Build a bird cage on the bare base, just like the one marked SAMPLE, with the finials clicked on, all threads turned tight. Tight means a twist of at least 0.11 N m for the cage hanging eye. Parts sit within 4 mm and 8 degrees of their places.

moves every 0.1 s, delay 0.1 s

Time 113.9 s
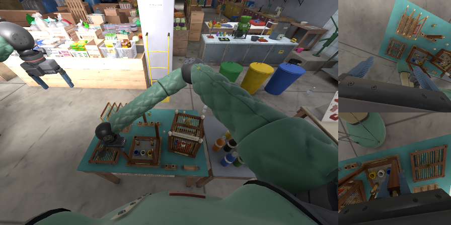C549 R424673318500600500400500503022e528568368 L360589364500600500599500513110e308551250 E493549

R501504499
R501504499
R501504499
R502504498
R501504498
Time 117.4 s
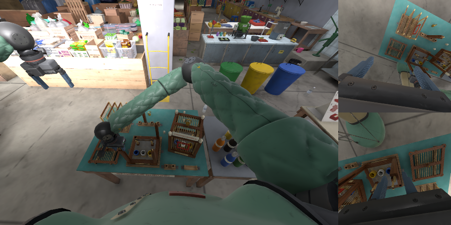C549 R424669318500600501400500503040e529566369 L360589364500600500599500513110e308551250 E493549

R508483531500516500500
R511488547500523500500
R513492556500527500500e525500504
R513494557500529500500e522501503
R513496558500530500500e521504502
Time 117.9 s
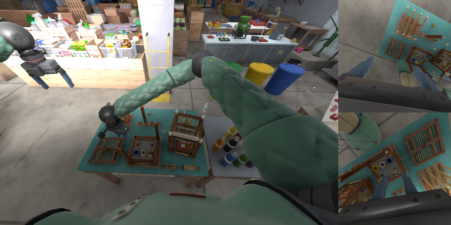C549 R427660338500600501406500535040e541561372 L360589365500600500599500513110e308551250 E493549

R513497559500529500500e520504502
R513497559500529500500
R513498559500529500500
R513497559501529501500
R514499559501530500500
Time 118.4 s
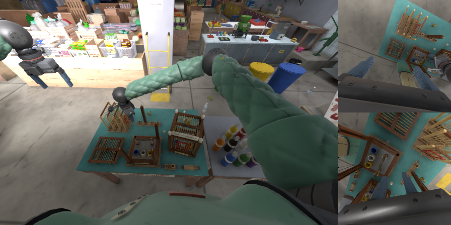C549 R433658370501600500439501579040e553560373 L360588364500600500599500513110e308551250 E493549

R514500558500530500500
R513502556501528500500
R512504554501526500500
R510508544501522500500
R507514526501514500500e486514498
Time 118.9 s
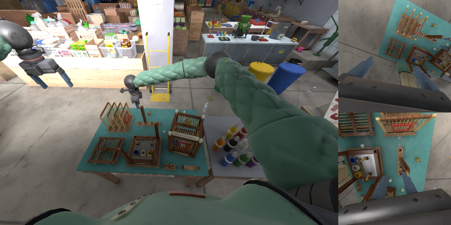C549 R440659402500600499490501599040e557564372 L360588364500600500599500513110e308551249 E493549

R504520511501506500500e486517497
R501526503e485521496
R501531499e483524496
R501531499
R501530499
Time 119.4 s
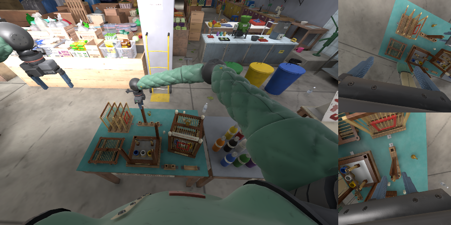C549 R441673410501600500503500600040e554572371 L360589364500600500599500513110e308551249 E493549

R501526499
R501518498
R501508498
hold
hold
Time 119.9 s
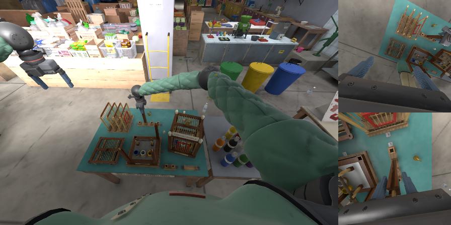C549 R441685410501600500503500600040e552579370 L360589364500600500599500513110e308551249 E493549

hold
R501498499500501500460
hold
hold
hold
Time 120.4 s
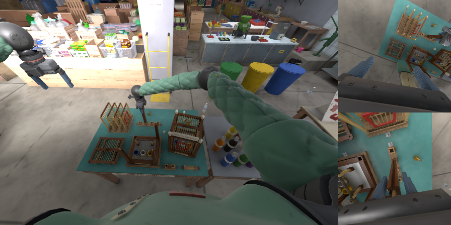C549 R441685410501600500504500600032e552579370 L360589364500600500599500513110e308551249 E493549

hold
hold
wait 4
R501494499
R501485499
R501475499
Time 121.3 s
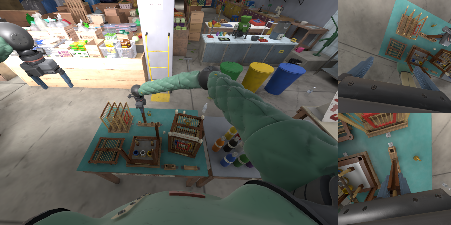C549 R441684410501600500504500600022e552579370 L360589364500600500599500513110e308551249 E493549

R501466499500499500500
R500465495500496500500
R498473489500489501500
R495484482500482500500
R492490476500475500500
